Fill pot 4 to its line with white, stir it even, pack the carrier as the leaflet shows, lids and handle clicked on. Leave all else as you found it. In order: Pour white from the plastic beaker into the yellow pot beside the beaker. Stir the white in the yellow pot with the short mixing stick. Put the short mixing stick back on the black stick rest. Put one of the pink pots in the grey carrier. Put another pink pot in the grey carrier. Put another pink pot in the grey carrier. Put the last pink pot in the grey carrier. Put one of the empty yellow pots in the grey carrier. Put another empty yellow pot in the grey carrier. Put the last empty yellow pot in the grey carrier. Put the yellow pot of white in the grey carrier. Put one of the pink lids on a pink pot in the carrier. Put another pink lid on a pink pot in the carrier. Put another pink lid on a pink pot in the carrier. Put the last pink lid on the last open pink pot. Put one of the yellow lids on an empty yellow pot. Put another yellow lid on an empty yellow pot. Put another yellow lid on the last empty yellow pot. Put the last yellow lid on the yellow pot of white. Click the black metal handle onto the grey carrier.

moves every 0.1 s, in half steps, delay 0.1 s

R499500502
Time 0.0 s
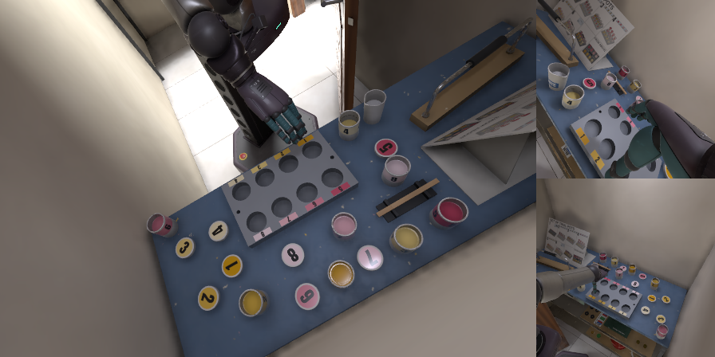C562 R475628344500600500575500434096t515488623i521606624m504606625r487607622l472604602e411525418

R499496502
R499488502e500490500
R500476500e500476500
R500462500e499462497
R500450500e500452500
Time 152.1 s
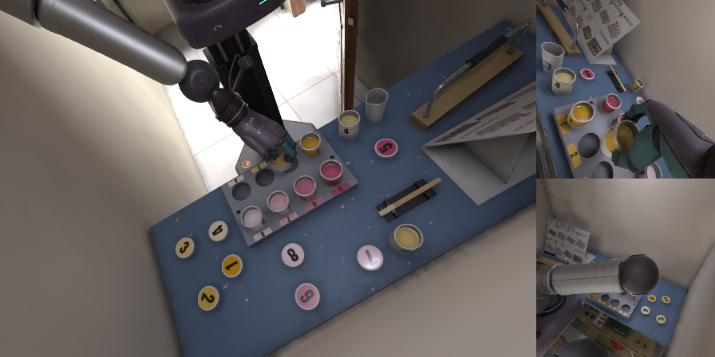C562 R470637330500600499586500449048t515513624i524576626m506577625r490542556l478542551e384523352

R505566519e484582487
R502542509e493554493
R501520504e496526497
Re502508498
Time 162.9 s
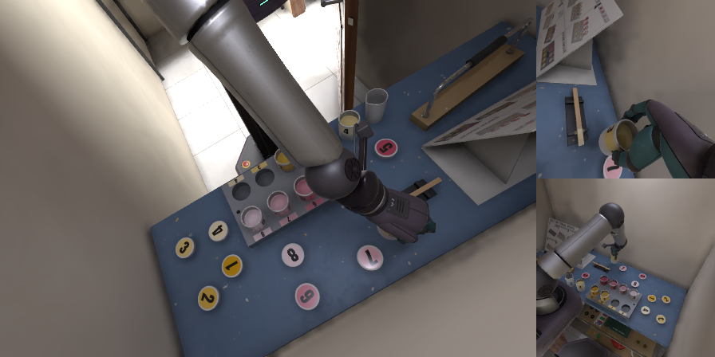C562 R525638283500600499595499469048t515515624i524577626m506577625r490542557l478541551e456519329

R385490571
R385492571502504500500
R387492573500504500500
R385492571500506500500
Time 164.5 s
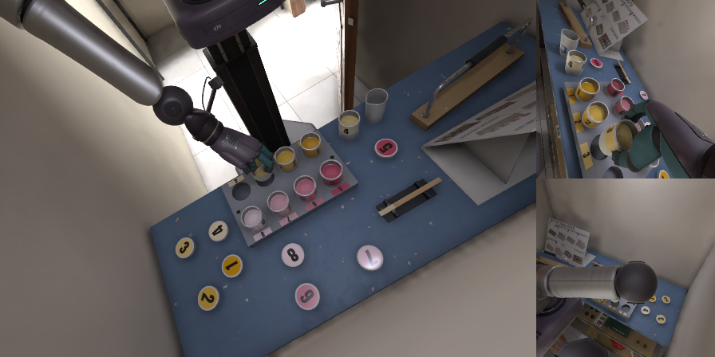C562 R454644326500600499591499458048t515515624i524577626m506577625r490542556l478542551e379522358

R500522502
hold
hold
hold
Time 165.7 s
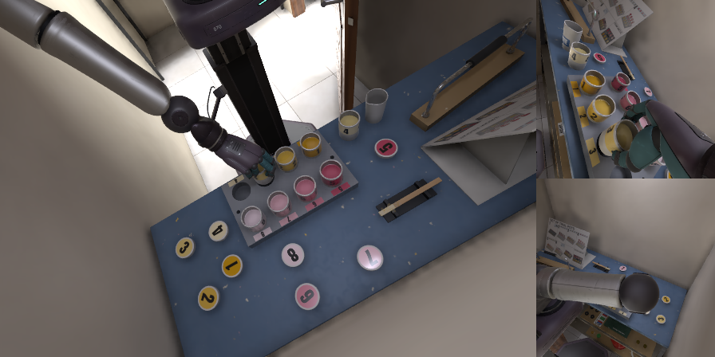C562 R454650327500600500591500458048t515515624i524577626m506577625r490542556l478542551e378529357

R500508502
R500512502
R500512502
R500512502
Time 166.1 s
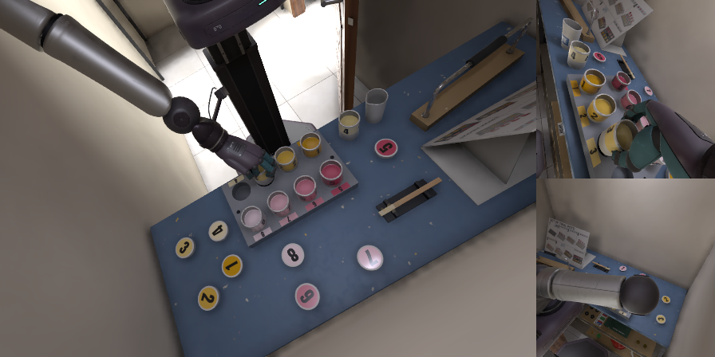C562 R454651327500600500590500457048t515515624i524577626m506577625r490542556l478542551e377530357

R500512502
R502512502
R502512502
R502512502
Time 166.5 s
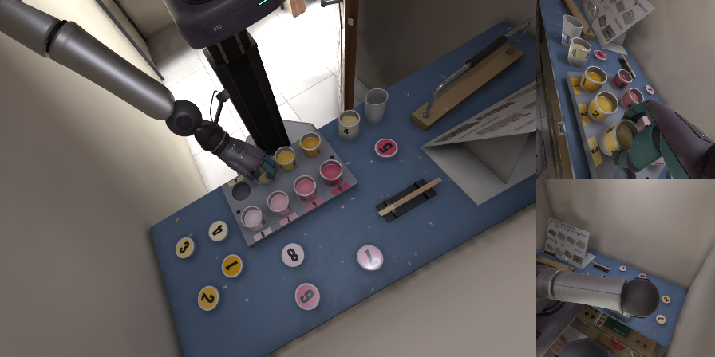C562 R454654327500600500591500457048t515515624i524577626m506577625r490542556l478542551e377533357

R500512502
R500514502
R500514502
R502512502
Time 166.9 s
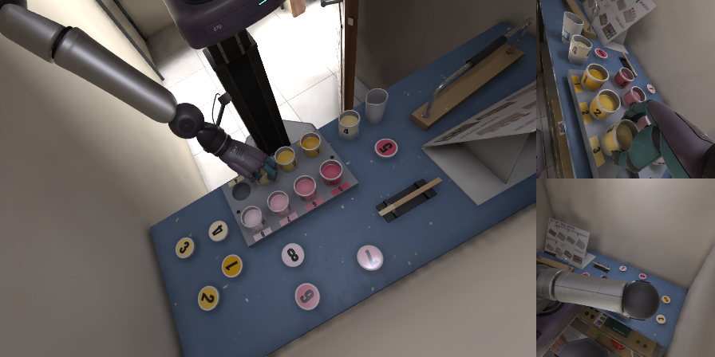C562 R454656327500600500591500457048t515515624i524577626m506577625r490542556l478542551e376536356

R502508502
R502504502
hold
hold
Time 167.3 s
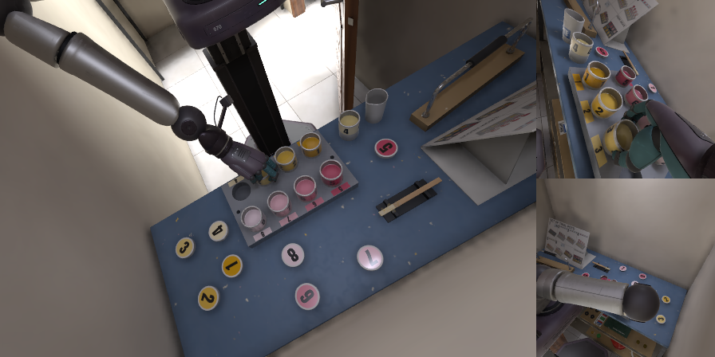C562 R454658327500600500591500458048t515515624i524577626m506577625r490542556l478542551e376538356

hold
Rt502515498i498492499m500493498
Rt501500500i500499500m500499500
R500496502t500498500i500502500m500502500
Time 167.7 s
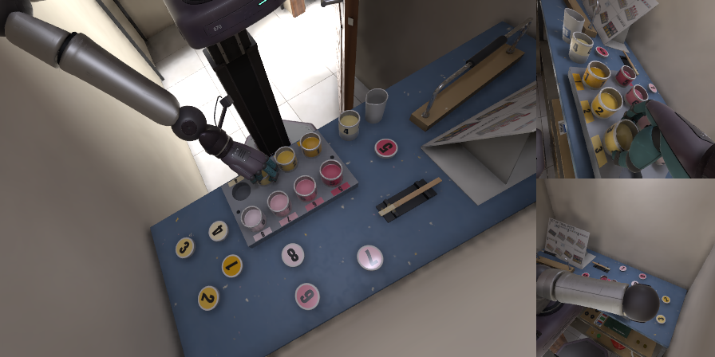C562 R454658327500600500591500458048t515514624i524577626m506577625r490542556l478542551e376538356

Rt499497500i501504500m500504500
Rt499491500i500510500m500511500r500499502l500499501
Rt500486500i500515500m500515500r500497503l501497503
Rt500490500i500511500m500511500r500499506l500499504
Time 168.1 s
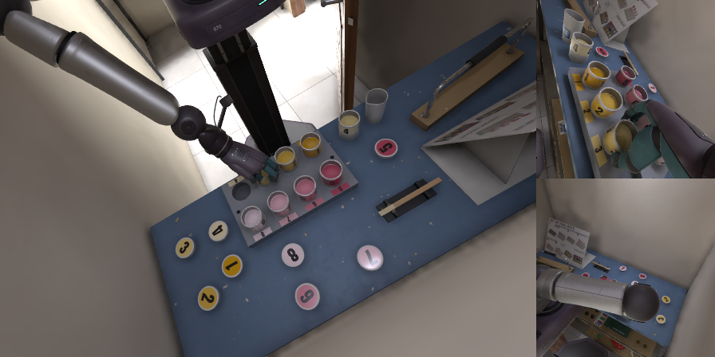C562 R454658327500600500591500457058t515509625i524583626m506582625r490542556l478542551e376538356

Rr500500504l500499503
R502488502t500495500i500506500m500506500r500500503l500501504
R502464502r500500502l501499504
R519442509r500500502l501499504
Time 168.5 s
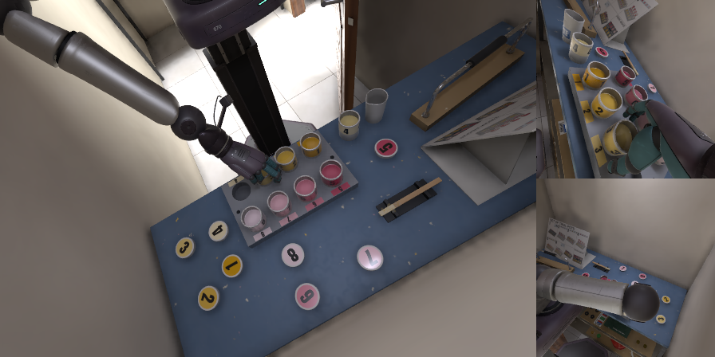C562 R454657327500600500590500457082t515498625i524595626m506594625r490540562l478540556e376537356

R542432524500498500500r500500502
R572444540r500500502e521474486
R594468552500496500500r500500502e520516471
R607490558500494500500e520554457
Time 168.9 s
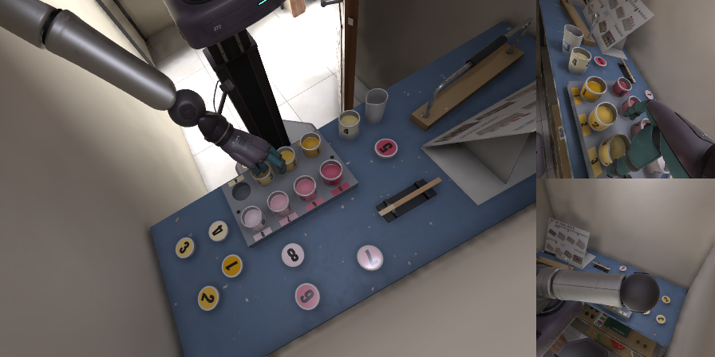C562 R460648330500600500591500458089t515495625i524599626m506598625r490540565l479539559e379529356

R613502561500494500500e526576446
R615504562500494500500e535584439
R615504562500494500500e550592436
R614504564500494500500e565592433
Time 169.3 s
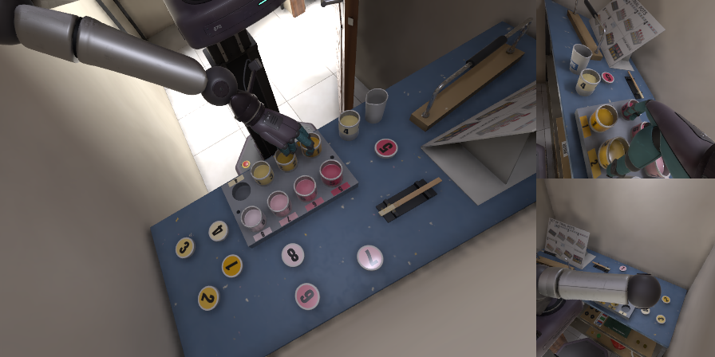C562 R479647339500600500592500461089t515495625i524599626m506598625r490540566l479539560e383540347

R612504563e579592433
R613506561500494500500e591590435
R613506561e603588439
R603504557500494500500e603576450
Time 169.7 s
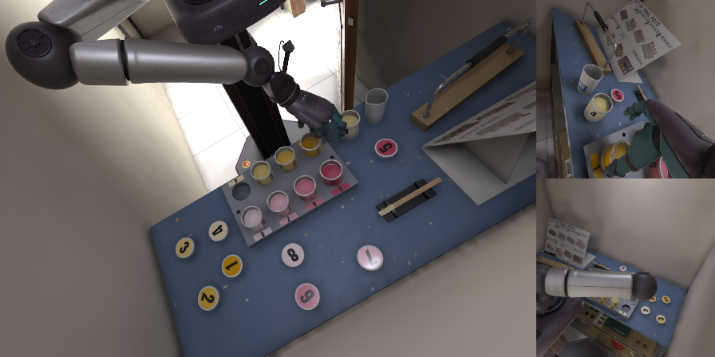C562 R498648350500600500593500464089t515495625i524599626m506598625r490540566l479539560e396555335

R586502550
R561502535
hold
R511500508
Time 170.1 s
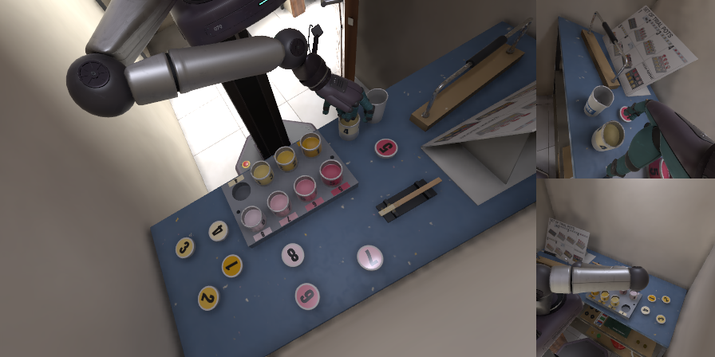C562 R514649358499600500594501466089t515495625i524599626m506598625r490540566l479539560e413566328

hold
hold
hold
hold
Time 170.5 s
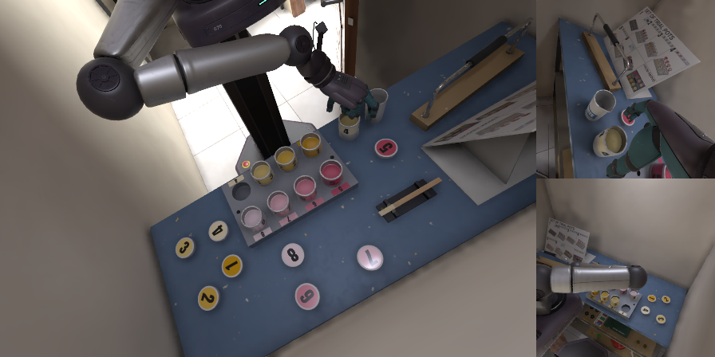C562 R516649359500600500594500466089t515495625i524599626m506598625r490540566l479539560e414568327

R498522500t500510500i499490500m500490500
R498544500500498498500t500503501i499499500m500498500e496534509
R498562500t500512501i499496501m500494500r500500498l500501498e496548513
R498562502t500500499i500498499m500496500r500500501l500501500e496548513
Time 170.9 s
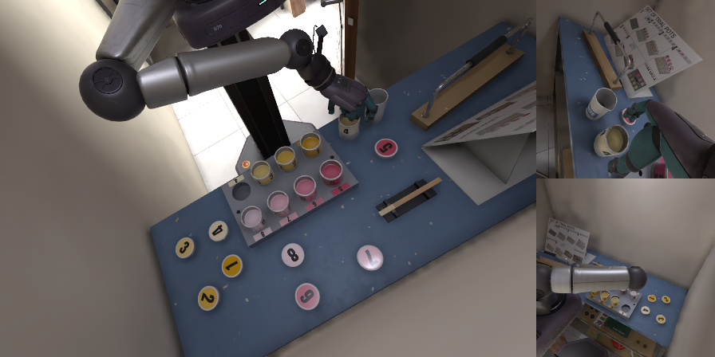C562 R516652359500600500594500466077t515501625i523593626m506592626r490540566l479539560e414570328

R498544502t500504499i500493499r500500501l500500501e500534510
Rt500501500i500500499m500496500r500500501l500499500e499518506
Rt501517500i500493501m500490499r500500497l500500498
R500500502t500501500i500498500m500498500r500500499l501500500
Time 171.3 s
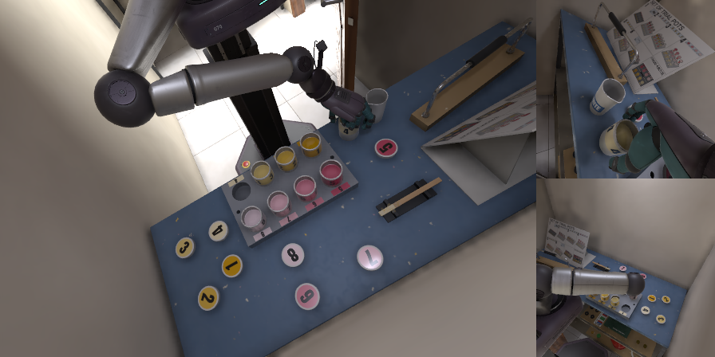C562 R515660359500600500594500467070t515505625i523590625m506588626r490540566l478539560e414576330

Rt500509499i500492500m500495499r500500499l501500499
Rt499492499i500502499m501506500r500500502l500500501
Rt500500499i501497500m501495500l500500501
R500498502498502502500t500498500i500496500
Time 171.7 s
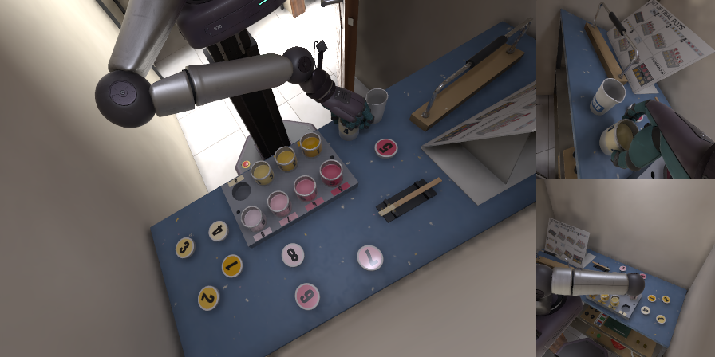C562 R516660359501600500594500467057t515512625i523584626m506583625r490540565l479539558e414576330

Rt500499500i500495500m500495500
R499498504i500495500m500495500
R499498504500500500500i500495500m499500500
Ri500495500m500501500
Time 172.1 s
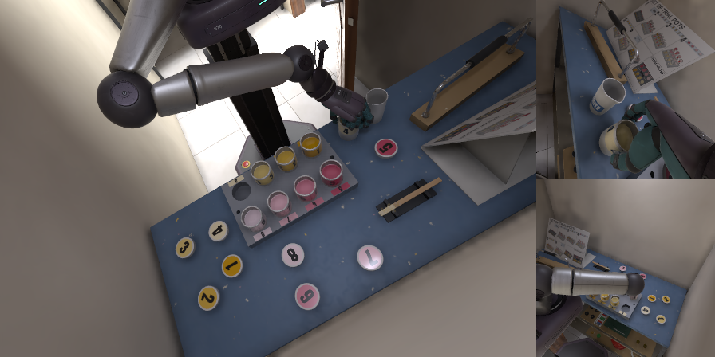C562 R516660359500600500594500466056t515509625i524580626m507579625r490540566l479539560e414577330

R498500502i500494500m500502500
Rt500502500i500499500m500498500
Rt501512499i500495499m500493499r500500498l500500499
Rt501523497i499491498m500488497r500500497l500500497
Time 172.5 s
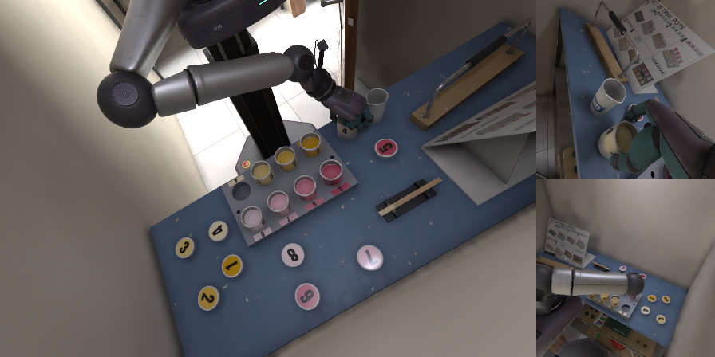C562 R516660359500600500594500466054t515508625i524575626m506580625r490540566l479539560e414577330

Rt502528495i499486497m500487496r500500497l501500497
Ri498486497r500500497
Rt502529494i498482496m499485496r500500497l501501498
Rt502529494r500500497l500500498
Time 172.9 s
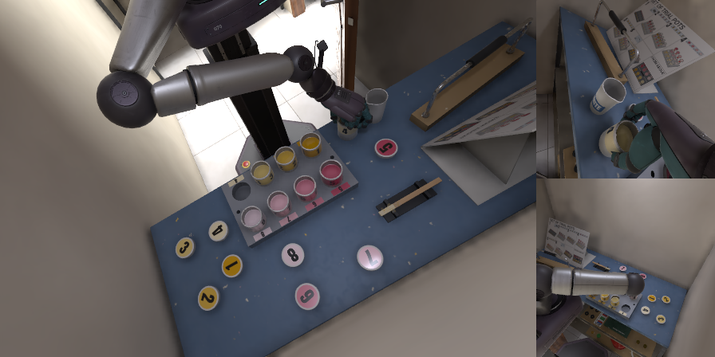C562 R515660359500600500594500466048t515512624i524575625m506576625r490540563l479539557e414577330

R500494502r500500497l500500498
R500476502r500500497l500500498
R498452502e499466492
R496422499t502530494r500501498l500501498e494440487
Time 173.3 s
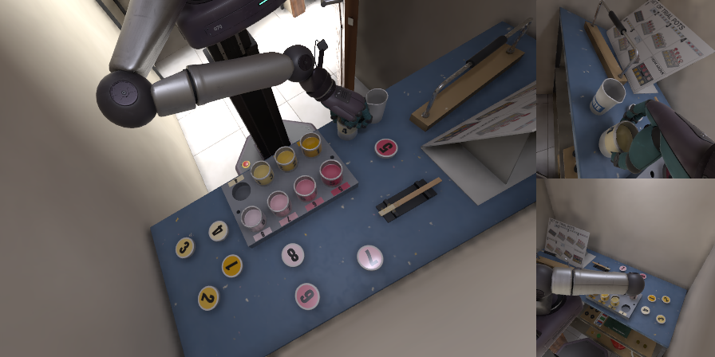C562 R515659359500600500594500466048t515512624i524574625m506575625r490540559l479540554e414576329

R489398494e488418490
R470388486500504500500e464394497
R449392477500508500500r499501499l500501499e443384514
R423416464500512500500e412388539
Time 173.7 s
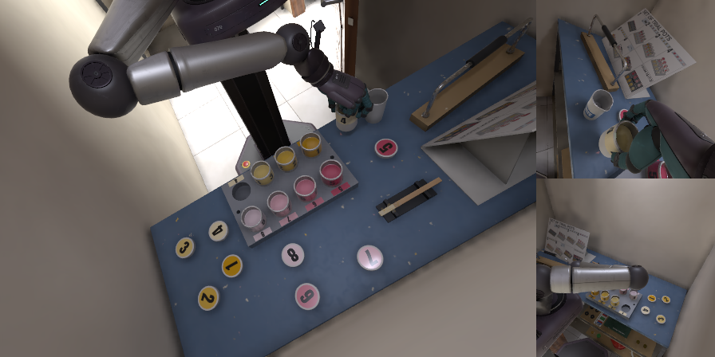C562 R514644358500600500594500466048t515512624i524574625m506575625r491541557l479541552e412563328

R405440452500512500500e395396562
R390468445500514500500t501530494r500502499e384408580
R386484443500516500500e392418590
R385498440500518500500e404428594
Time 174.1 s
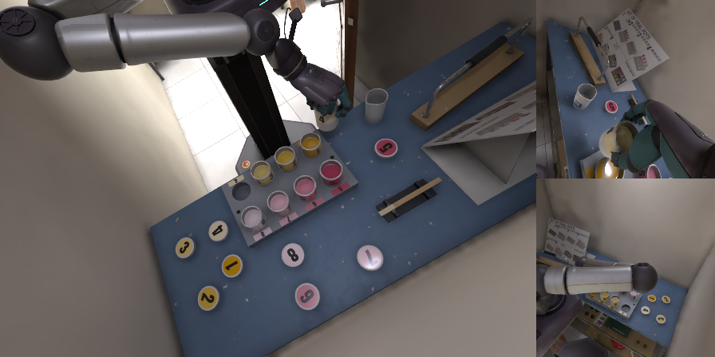C562 R499632350500600500591500459048t515512624i524574625m505575625r490542556l478541551e395545337

R385502440500516500500e422428595
R383502440500516502500e436426594
R383502440500516502500e451426589
R383500442500518502500e467426579
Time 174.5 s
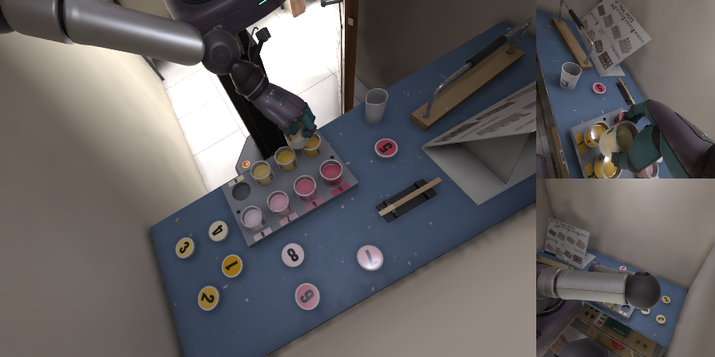C562 R479632340500600499587500450048t514512624i524574625m505575625r490543556l478541551e380533353

R383500440500518500500e481426570
R385502440500516500500e494430556
R385504440500516500500
R388512443500516500500
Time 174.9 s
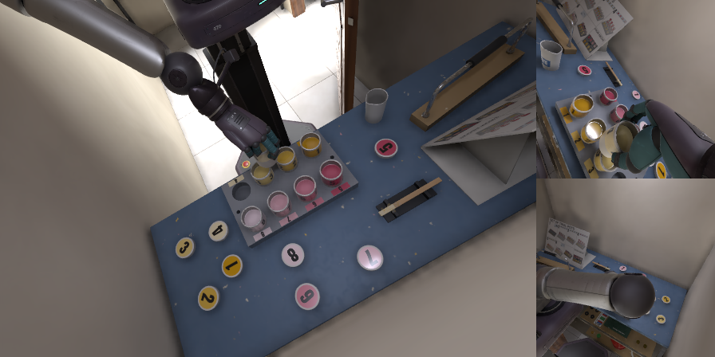C562 R459633329500600499581500442048t514512624i524574625m505575625r490543556l478541551e375520366

R396526446500516500500
R418550459500512502500
R443568469500508502500
R468574484
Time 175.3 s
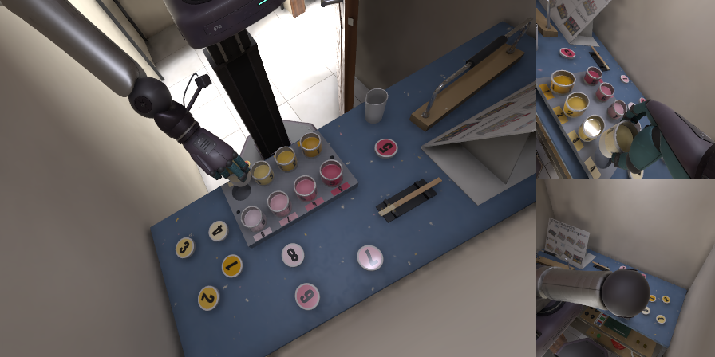C562 R441637320500600500576500435048t514512624i524574625m505575625r490543556l478541551e375517370

R485568493500502500500
R496544501
hold
hold
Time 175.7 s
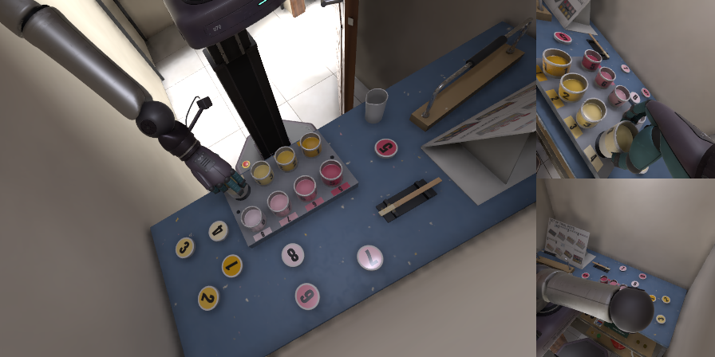C562 R437649317500600500574500433048t514512624i524574625m505575625r490543556l478541551e371529368

hold
hold
R502500500
R504506503500502500500
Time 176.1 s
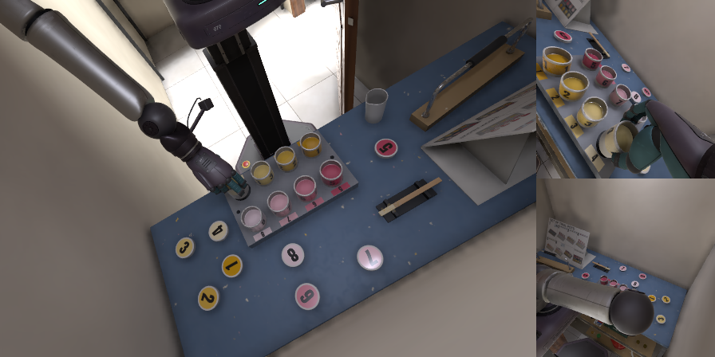C562 R437650317500600500574500433048t514512624i524574625m505575625r490543556l478541551e370530368

R504510503
R504512503
R502512502
R502512502
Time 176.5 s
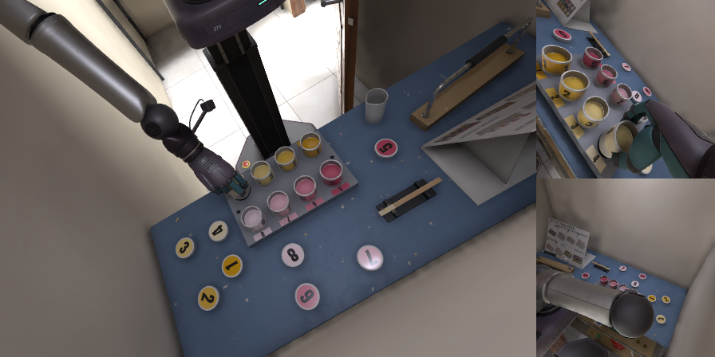C562 R437651317500600500574500433048t514512624i524574625m505575625r490543556l478541551e369532368

R500512502
R500512502
R500512502t503530494m501486496
R502512502
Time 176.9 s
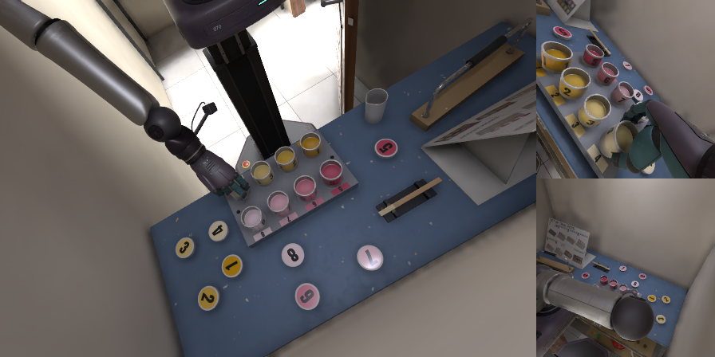C562 R437654317500600500574500433048t514512624i524574625m505575625r490543556l478541551e369535368

R502512500
R502512500
R502512502
R502512502
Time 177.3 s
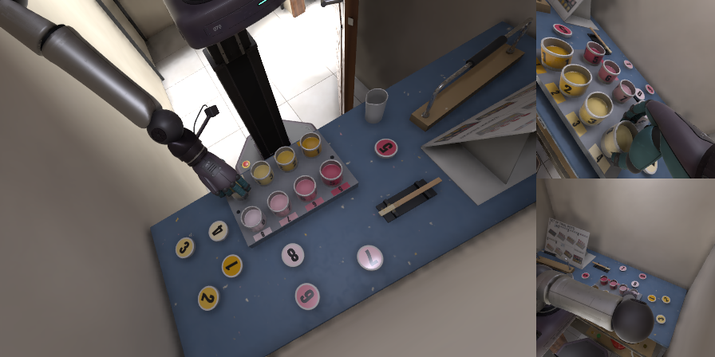C562 R437656317500600500574500433048t515512624i524574625m507575625r490543556l478541551e368538368

R500510502
R500506502
hold
hold
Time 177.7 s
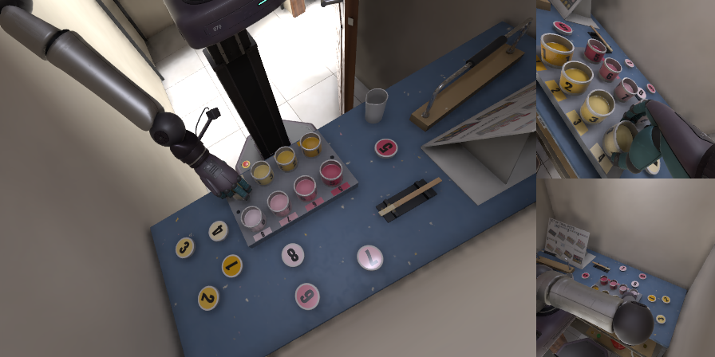C562 R437658317500600500574500433048t515512624i524574625m507575625r490543556l478541551e368540368

R502498502t503525496i497486497m500489497
Rt501509499i499495499m500496499
Rt500499500i500501500m500501500
Rt499497500i501503500m500503500
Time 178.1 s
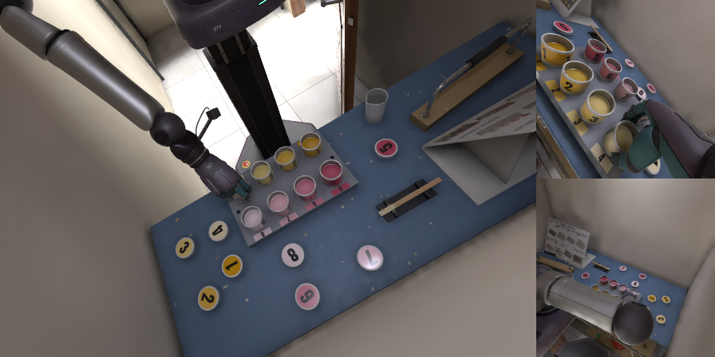C562 R437658317500600500574500433049t515511624i524574625m507575625r490543556l478541551e368540368

Rt500496500i500505500m500505500
Rt500487500i500518500m500517500r500500503l500499503
Rt500486499i499519500m500518500r500499504
Rt500492500r500498507l501497504
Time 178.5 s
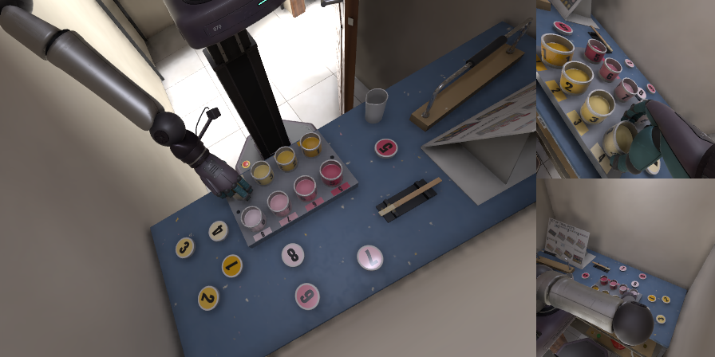C562 R437658318500600500574500433063t515505625i524582626m507583625r490543557l478541552e368540368

Rt500499500r500499504l501499504
R502486500t500499500i500503500m500504500r500500503l501499504
R502462502r500500502
R519440506r500500502l500500502e509448504
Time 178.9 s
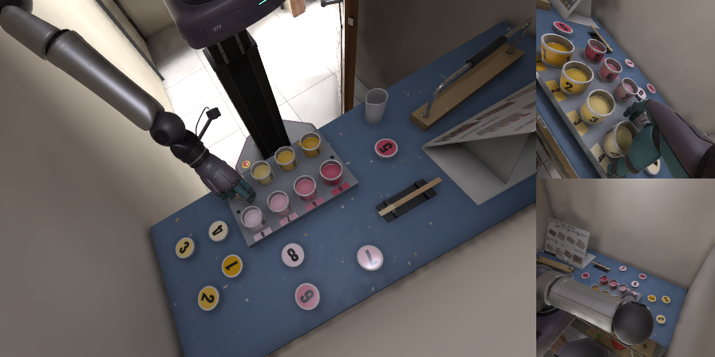C562 R437658317500600500574500432085t515497624i524597625m507596625r490541563l479539557e368539368

R550430513
R584442521r500499501
R609466528r500499501
R623486530e504576466
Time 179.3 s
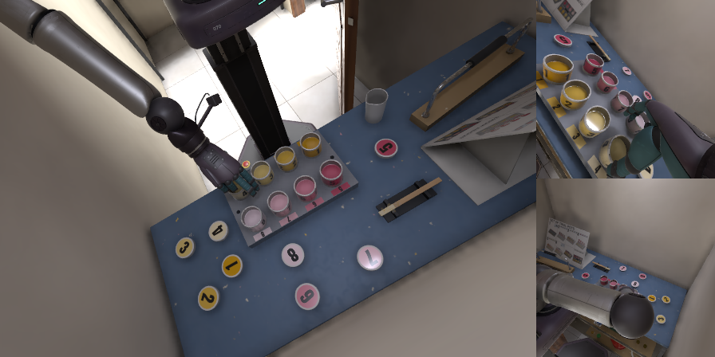C562 R444647319500600500574500433088t515495624i524598626m507598625r490541565l479539559e370532368

R629496530e510600455
R629500530e527604442
R628500532e540602434
R628500532e554600428
